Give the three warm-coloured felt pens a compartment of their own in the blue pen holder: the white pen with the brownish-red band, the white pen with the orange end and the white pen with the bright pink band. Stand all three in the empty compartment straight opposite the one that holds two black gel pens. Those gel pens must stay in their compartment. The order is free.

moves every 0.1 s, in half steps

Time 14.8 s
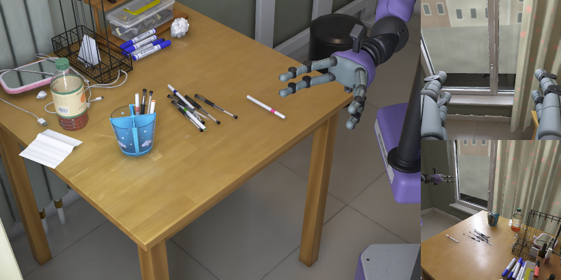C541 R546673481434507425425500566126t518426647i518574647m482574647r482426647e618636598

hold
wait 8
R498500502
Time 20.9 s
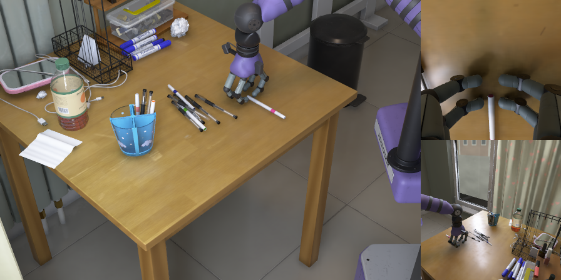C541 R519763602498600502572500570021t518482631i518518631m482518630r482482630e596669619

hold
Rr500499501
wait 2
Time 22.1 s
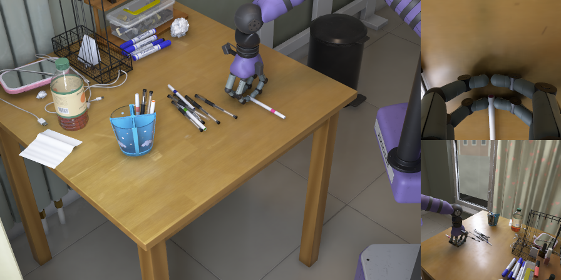C541 R519763602498600501572500570001t518491631i518507631m482511631r482490631e596669619

Rt500504500i500496500m500501500r500499500
Rt500504500
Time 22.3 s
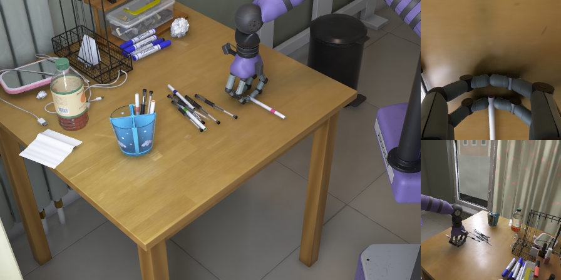C541 R519763602498600501572500570000t518493631i518506631m482512630r482489630e596669619

Rt500500499i500498498m500498499r500503499
Rt500502498i500495497m500494498r500506498
hold
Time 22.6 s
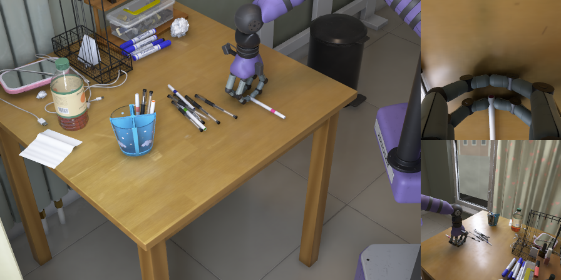C541 R519763602498600502572500570000t518493630i518506630m482511630r482490630e596669619

R500504500t500502498i500495497
hold
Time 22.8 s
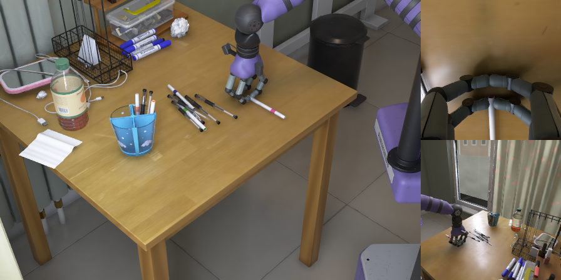C541 R519763602498600501572500570000t518493630i518505630m482511630r482490630e596669619

R500496500r500505498
R500482500
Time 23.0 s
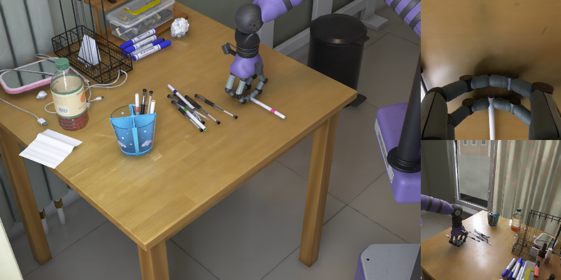C541 R519762602498600501572500570000t518492630i518505630m482511630r482490630e596669619

R498458498502498500500
R492434495504498502500
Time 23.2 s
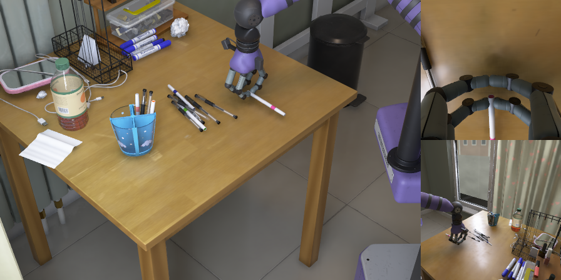C541 R519757602498600502571500570000t518492630i518505630m482510630r482490630e597667618

R477420484507494509500t500501500i500498499m500497499r500503499
R459420470511488515500
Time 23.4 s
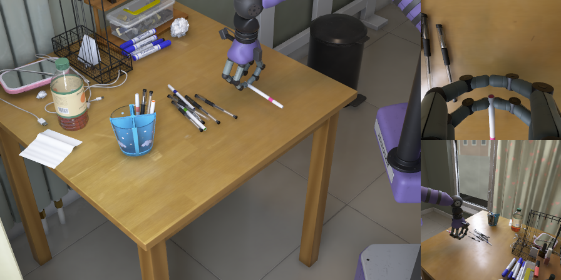C541 R516747600493600505569501572000t518492630i518505630m482511630r482490630e598663615

R444424458516484522500
R438428456518482524500t500501499
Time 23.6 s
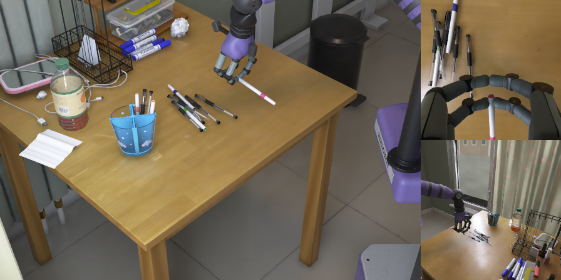C541 R509739595484598511564502577000t518492630i518505630m482511631r482490631e597659611

R438428454518480524500
R436428454518480526500
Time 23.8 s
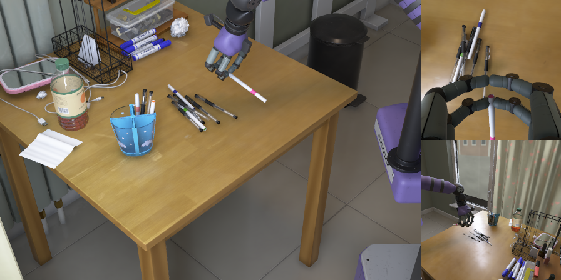C541 R501731591475595516558502582000t518492630i518505630m482511631r482490631e595656606

R436428454520482526500
R436428454520482526500
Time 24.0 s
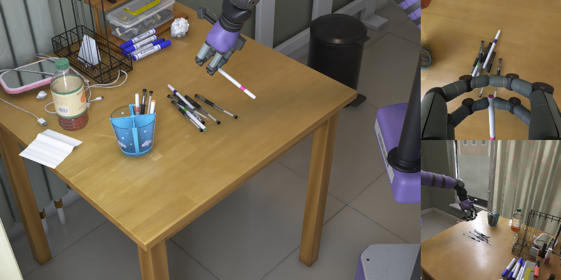C541 R494723586464591521552501585000t518492630i518505630m482511631r482490631e594653601

R436430454518482526500
R438428456518482526500
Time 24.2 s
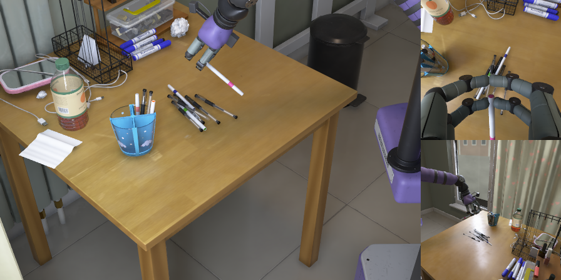C541 R486715581454585524546499589000t518492630i518505630m482511631r482490631e593651596

R436430456518482526500
R434434454518482526500
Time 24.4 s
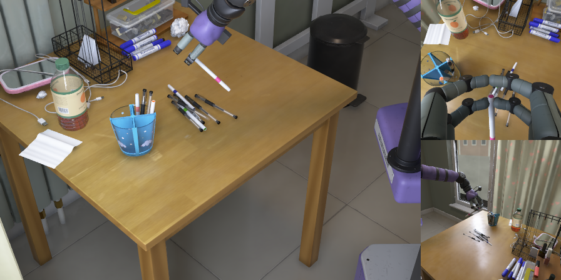C541 R481709577447581526541498591000t518492630i518505630m482511631r482490631e591650592

R430438453518482526500
R428444451517482528500
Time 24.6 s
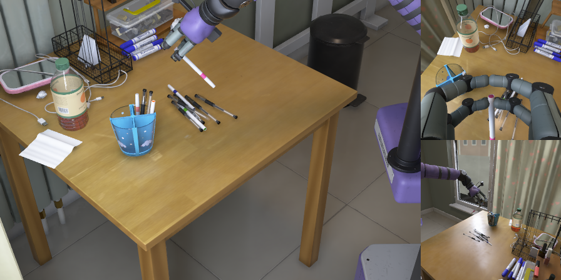C541 R470700571435571527533494594000t518492630i518505630m482511631r482490631e588651587

R425454447515482528500
R421462446513482527500
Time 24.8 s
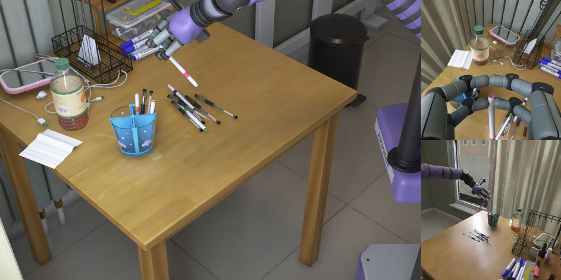C541 R462695565427563526528492596000t518492630i518505630m482511631r482490631e585652583

R417472446509482529500
R415484444507482531500
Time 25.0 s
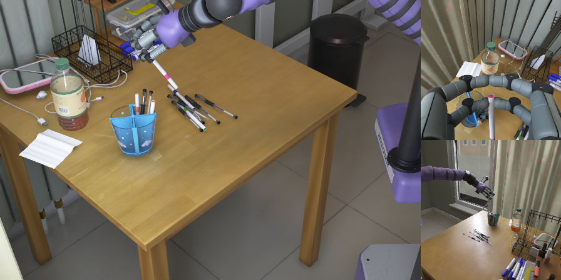C541 R452692559419554523522492597000t518492630i518505630m482511631r482490631e580656579

R413496442507482529500
R411504441505484529500
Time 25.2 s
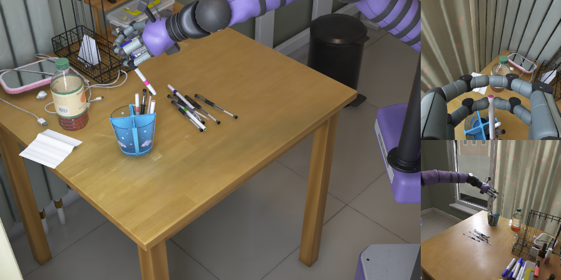C541 R442692552412544519517491598000t518492630i518505630m482511631r482490631e575661574

R415510444503486528500
R421518446502486526500
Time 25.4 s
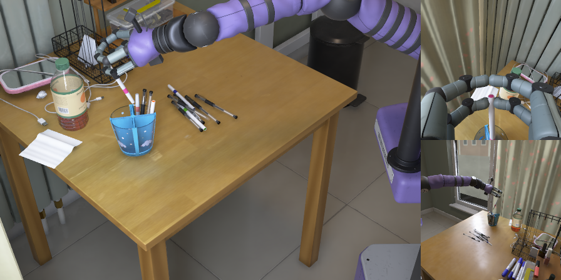C541 R433693546408535515512491599000t518492630i518505630m482511631r482490631e569669568

R443528460502488520500
R477536484501494510500
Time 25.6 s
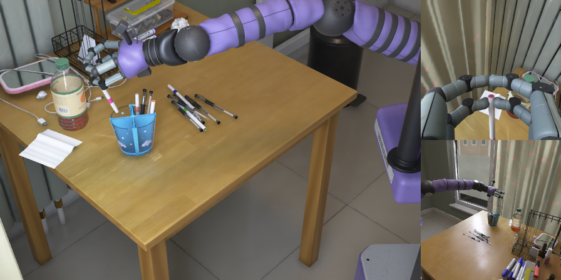C541 R427696542405529511509491599000t518492630i518505630m482511631r482490631e565676564

R498528498500498504500
R502514502
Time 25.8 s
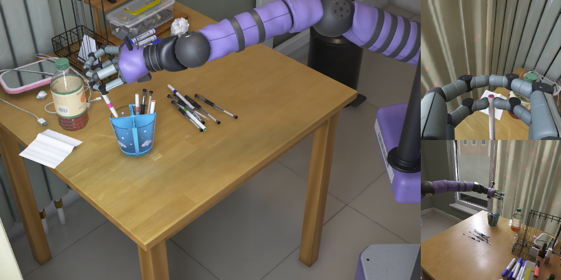C541 R428698542405529511509491599000t518492630i518505630m482511631r482490631e565677564

hold
hold
hold
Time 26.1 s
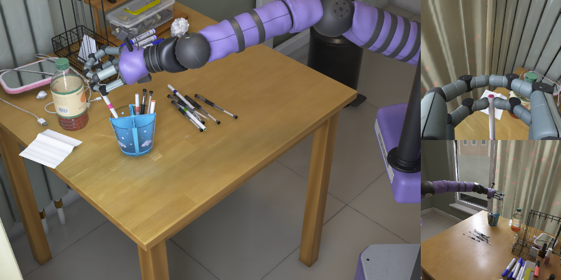C541 R428699542405529511509491599000t518492630i518505630m482511631r482490631e565677564

hold
hold
R504512502
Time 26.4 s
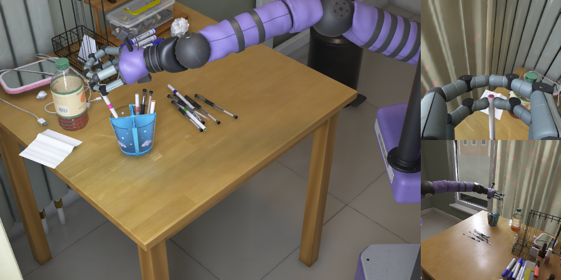C541 R428699542405529511509491599000t518492630i518505630m482511631r482490631e565677564

R508526503
R510536505
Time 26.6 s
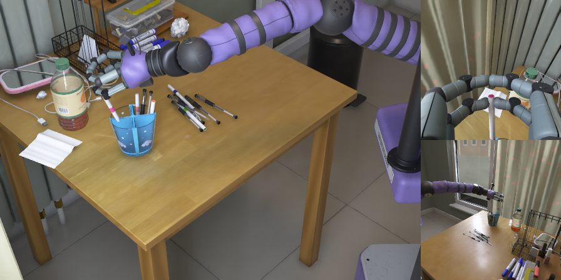C541 R429703542405529511509491599000t518492630i518505630m482511631r482490631e565677566

R510540503
R509548507500500498500
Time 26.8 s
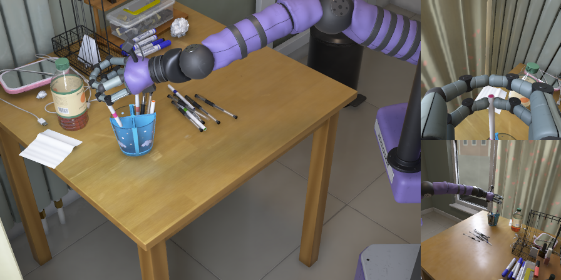C541 R430708543405529511509491599000t518492630i518505630m482511631r482490631e565677567

R507554507500500496500
R505558507501500494500
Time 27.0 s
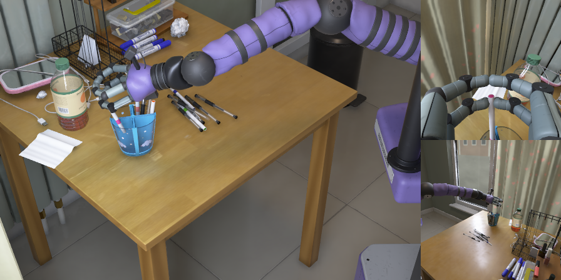C541 R431714544405530511509491599000t518492630i518505630m482511631r482490631e565678569

R506558505501500494500
R508552505e495522516
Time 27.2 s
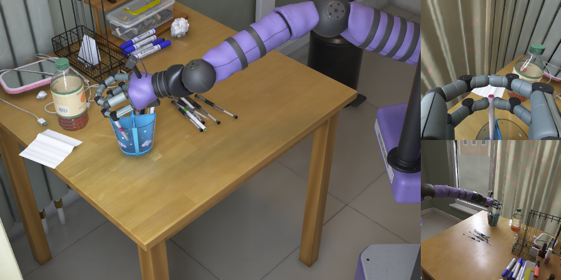C541 R431720544406532511508491599000t518492630i518505630m482511631r482490631e564680569

R510546505500500498500
R508536505
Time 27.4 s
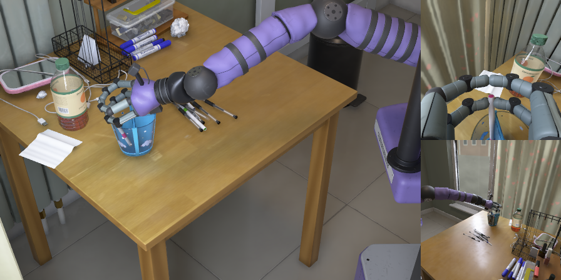C541 R432724545406533511508491599000t518492630i518505630m482511631r482490631e564682571

R506522501
R504512500
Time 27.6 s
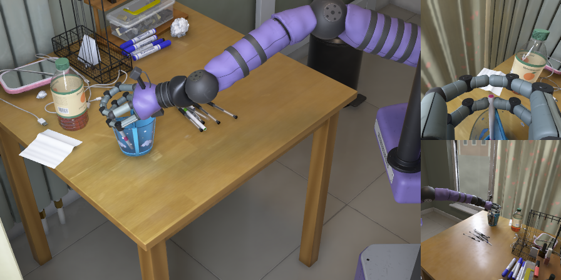C541 R433727545406533511508491599000t518492630i518505630m482511631r482490631e564683572

hold
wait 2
Rt500499500i500502500m500500499r500501499
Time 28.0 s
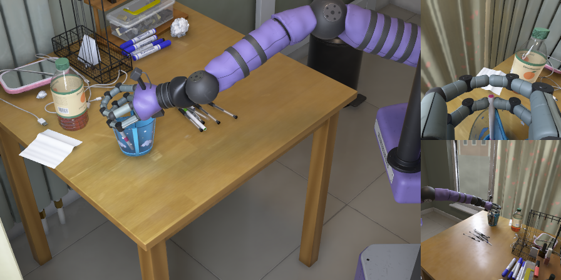C541 R433728545406533511508491599000t518492630i518505630m482511631r482490631e564683572

Rt500493501i500508501m500504500r500495500
Rt500490502i500513501m500507500r500492500
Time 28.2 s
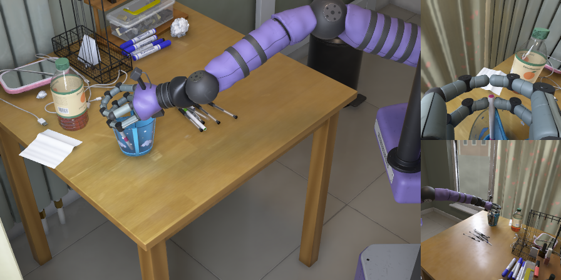C541 R433727545406533511508491599002t518490630i518507630m482512630r482489630e564683572

Rt500492500m500507500r500492500
Ri500507500r500495500
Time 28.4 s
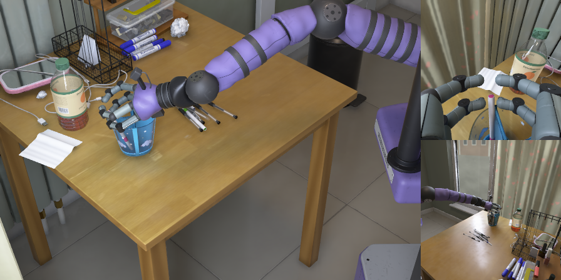C541 R433727545406533511508491599017t518483631i518516631m482517631r482483631e564683572

Rm500502500r500498500
hold
